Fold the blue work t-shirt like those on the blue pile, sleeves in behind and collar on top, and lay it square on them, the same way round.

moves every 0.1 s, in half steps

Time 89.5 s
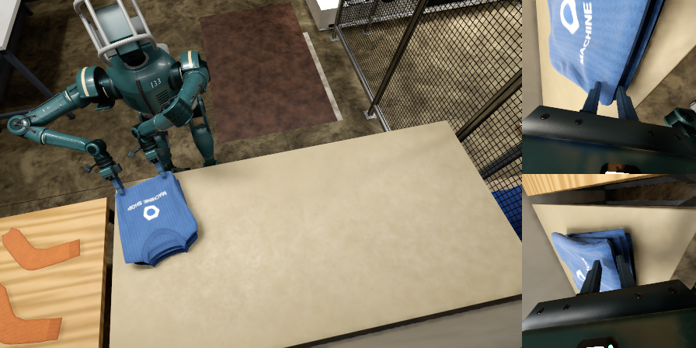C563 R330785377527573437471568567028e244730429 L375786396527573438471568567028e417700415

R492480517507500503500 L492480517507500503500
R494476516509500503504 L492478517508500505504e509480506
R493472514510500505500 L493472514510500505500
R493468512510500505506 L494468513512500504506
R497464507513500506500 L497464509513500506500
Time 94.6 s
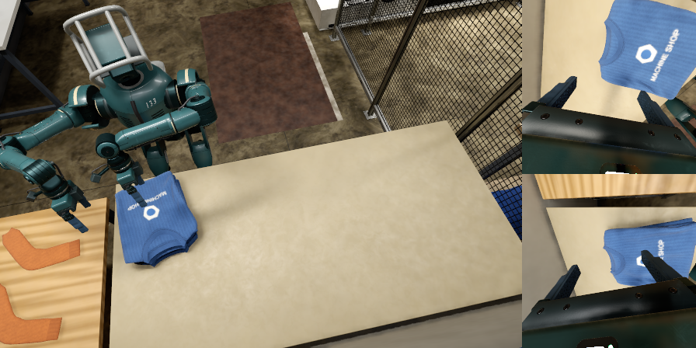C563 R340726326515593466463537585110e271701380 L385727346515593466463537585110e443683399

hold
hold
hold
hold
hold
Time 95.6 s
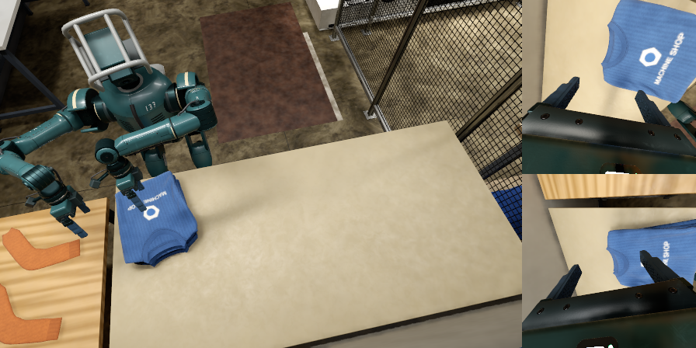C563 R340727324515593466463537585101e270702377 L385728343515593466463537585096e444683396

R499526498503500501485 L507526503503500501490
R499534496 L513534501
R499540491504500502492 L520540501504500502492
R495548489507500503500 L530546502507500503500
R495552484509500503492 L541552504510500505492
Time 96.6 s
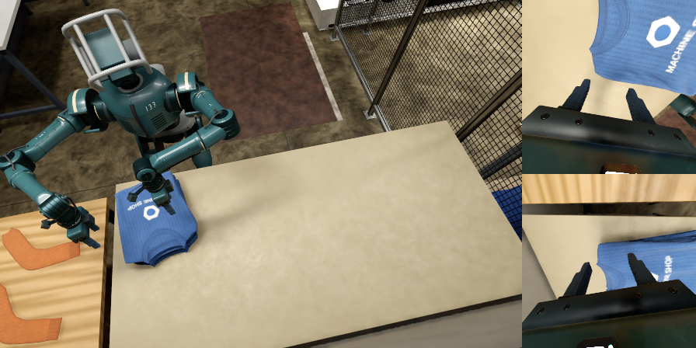C563 R338751316509598481461521590065e275711372 L403752346509598480461522590065e462697397

R490556478513500506500 L557556506516500506500
R491556479513500506500 L552556507516500506500
R492556481513500506500 L548556507513500506500e530528514
R496556486512500507500 L542556506513498506500
R495554489512500507500 L532556505512498504500
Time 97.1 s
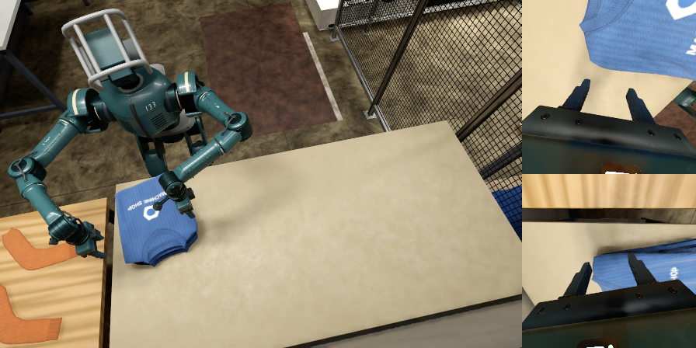C563 R336766311503600494460507591065e282717368 L417768347503600493460507591065e471706401

R496554493510500505500 L519554504509500503500
R498556497507500503500 L511554502508500505500
R499554498504500502500 L506554501
R498554501 L500554500503500501500
R498548501 L498548501
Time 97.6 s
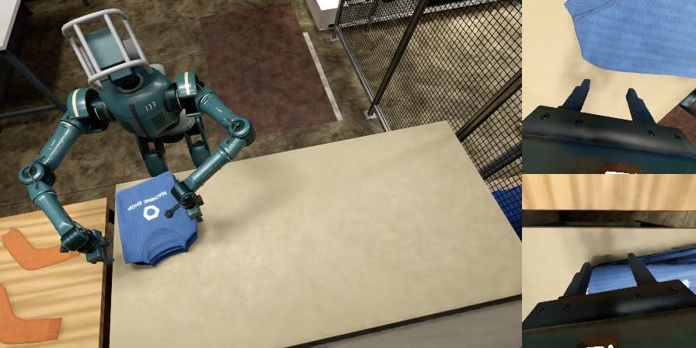C563 R335781310500600500460500592065e286724367 L420782348500600500460500591065e473714400

R498544501 L500542500
R500536500 L500536500
R502530499 L500530500
R500522500 L500522500
R501516502 L500516500
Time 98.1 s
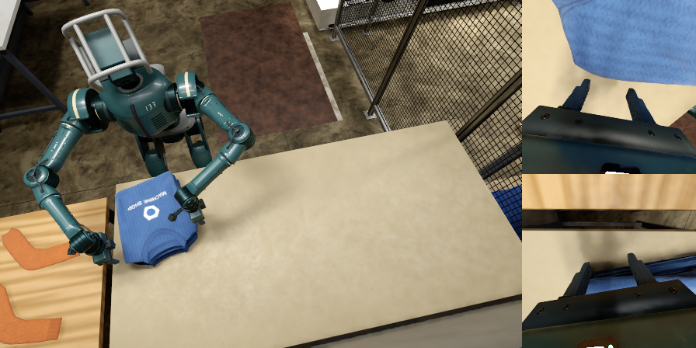C563 R335790310500600500460500592065e286728367 L420791348500600500460500592065e472718399

hold
R500502500 L500502500
hold
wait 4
R501500502
hold
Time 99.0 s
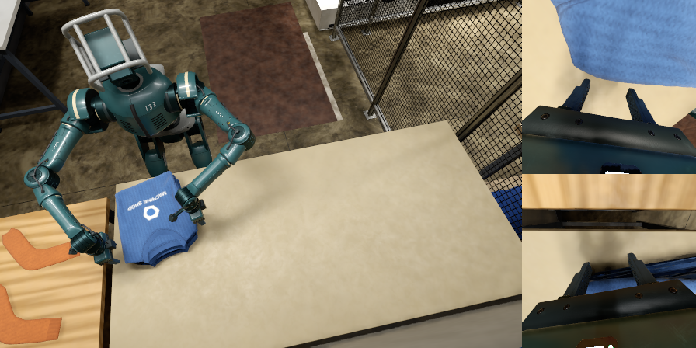C563 R336791310500600500460500592065e286729367 L420792348500600500460500592065e472719399

hold
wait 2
R503500501 L497500499501500502500
R506500501 L493500497
R509500503 L492500495
R510500505 L491500497
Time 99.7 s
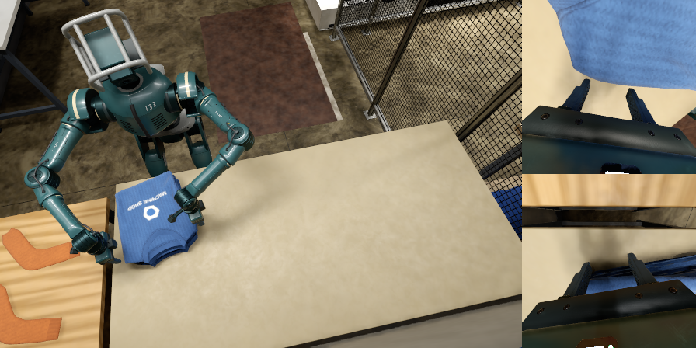C563 R337791311500600500460500592065e287729367 L419792347500600500460500592065e471719398

R510498505 L491500497
R510498505 L491500497
R512500504 L491500497
R512500504 L490500495
R512500504 L490500495
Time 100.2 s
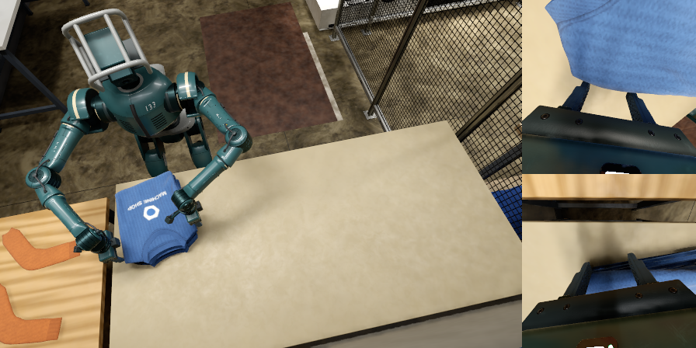C563 R340791312500600500460500592065e288729366 L416792346500600500460500592065e469719397

R510500505 L490500495
R510500505 L492500495
R510500505 L492500495
R512500504 L491500497
R512500504 L490500495
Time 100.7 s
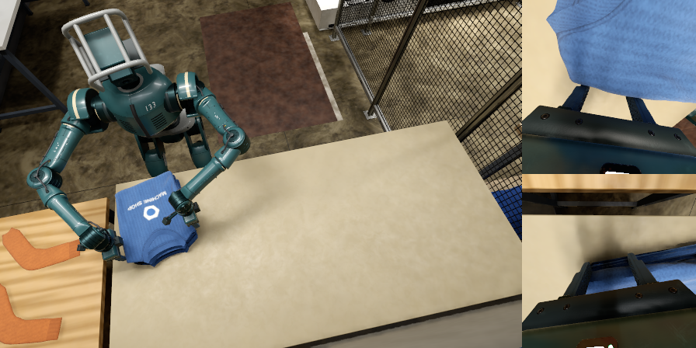C563 R343791313500600500460500592065e289729366 L414792345500600500460500592065e467720395

R510500505 L490500495
R510500505 L490500495
R510500505 L491500497
R512500504 L491500497
R512500504 L490500495500500500497e488492493
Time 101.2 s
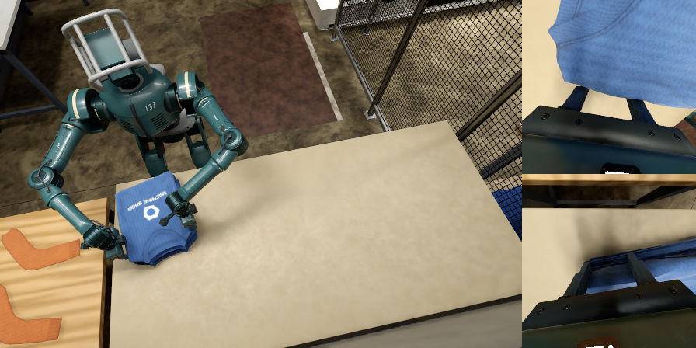C563 R345791314500600500460500592065e291729366 L411792344500600500460500591065e465720394

R510500505e506492498 L490500495500500500490
R508500505
R507500503 L497500499500500500509
hold
R500502500 L500500500
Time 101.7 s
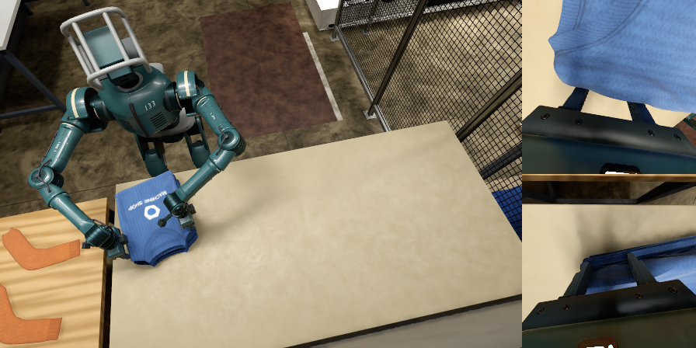C563 R347791315500600500460500592065e292727365 L410792343500600500460500591065e463718393

hold
hold
hold
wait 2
R492502498503498501500 L507500503
R484500494 L516498506
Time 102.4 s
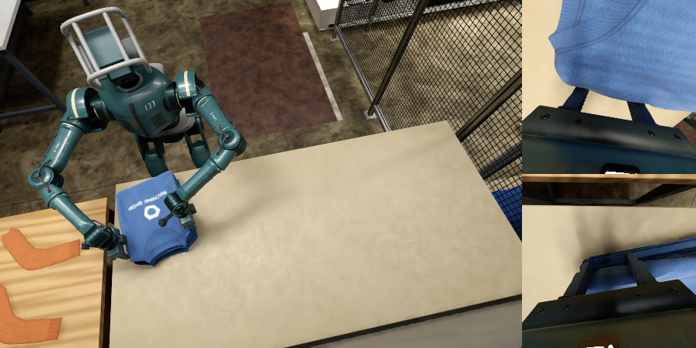C563 R345791315500600501459499591065e291728365 L411792344500600500460500591065e464718393

R476498489 L524498511
R470494486 L530496514
R464486485 L534488516497500499500
R464476488497500499500 L534476519
R470458494496500498500 L526458519497500499500
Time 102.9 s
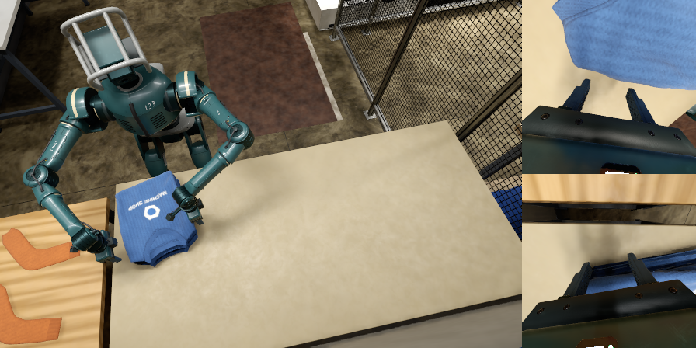C563 R337787311500600500459500591065e287726366 L419788348500600499460501591065e471716398

R476442499493500497500 L516444518496500498500
R486432507493500497500 L505434516493500497500
R494428513493500497515 L495428515492500495515
R501428521492502495500 L485426514492500495500
R505428526491502497526 L481428515492500495527e495456508
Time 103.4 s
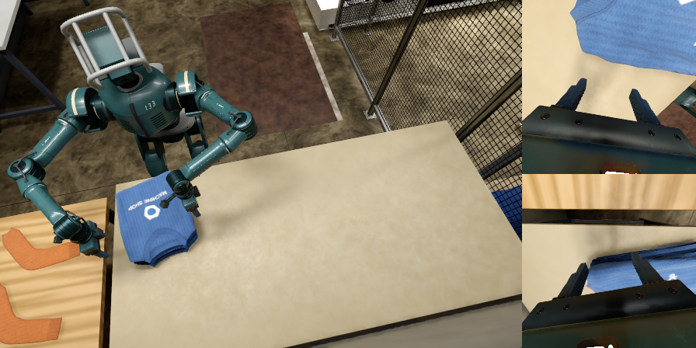C563 R335769315504600492460508591082e279719369 L418770352503600492460509591082e475708403

R507428529491500497500 L477428515492502495500
R510428530492500495523 L474430515491500497524
R511430531492500495500 L472430516491500497500
R512432533491500497500 L471430514490500495500
R515430533490500495500 L469430515491500494500
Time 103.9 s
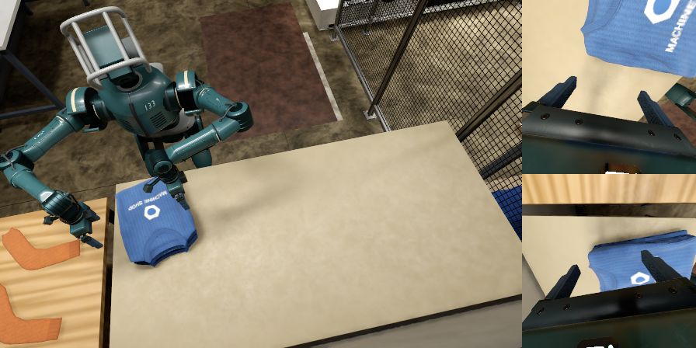C563 R338750323507598483460518590110e273711373 L411751356507598483461519590110e472697405

R515432533492500495500 L468432516492500495500
R514434532492500495500 L468434514491500497500
R514438532492500495500 L471436514491500497500e476458506
R511442528492500495500 L474442512492500495500
R509450525493500497500e497474509 L476450511493500497500
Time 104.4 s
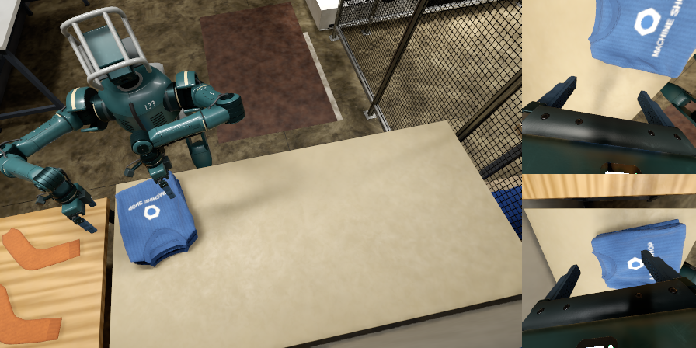C563 R341733332511596476461527588110e271704376 L403734360511596475461527588110e466687406

R509458521494500499500e498474508 L479458509493500497500
R506466517494498499500 L486464507
R506472513 L489474505496500498500
R504480509499500498500 L491482504
R503490505 L494490502
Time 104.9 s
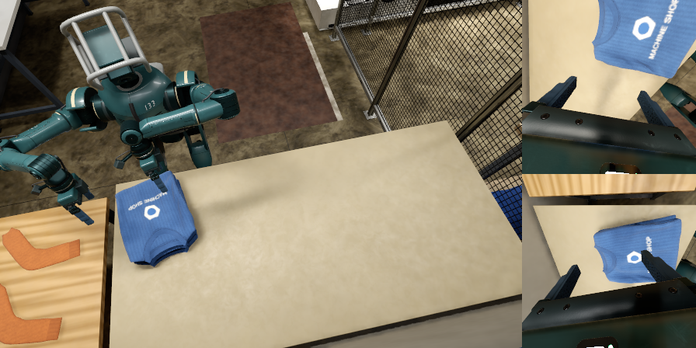C563 R342726335512595473461530587110e270700378 L400727361512595472462531587110e462681406

L498496501
L500500500
hold
hold
hold
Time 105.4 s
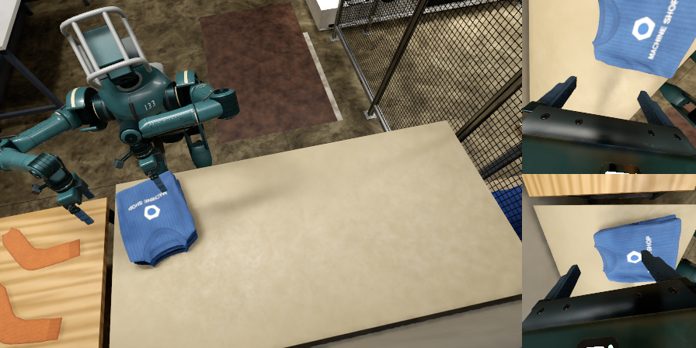C563 R342726336512595473461530587110e270700378 L400727361512595472462531587110e462681406

hold
hold
hold
hold
hold
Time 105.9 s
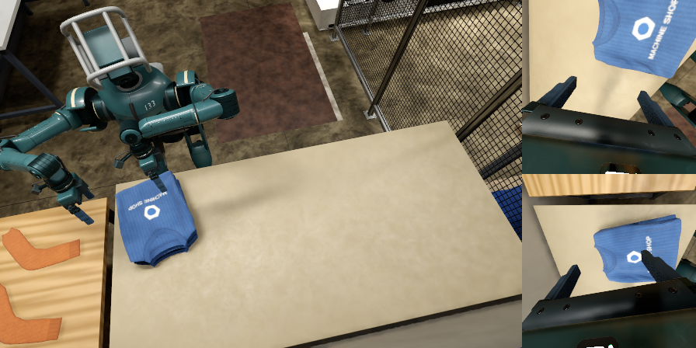C563 R342726336512595473461530587110e270700378 L400727361512595472462531587110e462681406

done
